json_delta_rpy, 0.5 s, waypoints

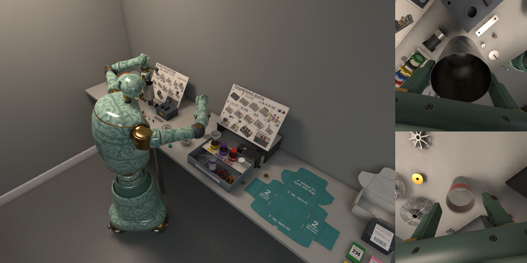R 572 -67 911, 0 -1 -100, 97 -23 0, 69. L 359 401 1070, 0 1 -100, -63 -77 0, 86. Base. Camera -144 -1205 2008, 39 65 -65, 86 -51 0

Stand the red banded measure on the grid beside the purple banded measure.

{"right": {"position": {"x": -0.5, "y": -0.2, "z": -24.5}, "rotation": {"roll": 0.0, "pitch": -0.1, "yaw": 0.0}}, "left": {"position": {"x": -0.3, "y": -0.2, "z": 1.0}, "grip": 0.72}, "base": {"forward": 0.0, "left": -0.1, "turn_left": 0.0}}
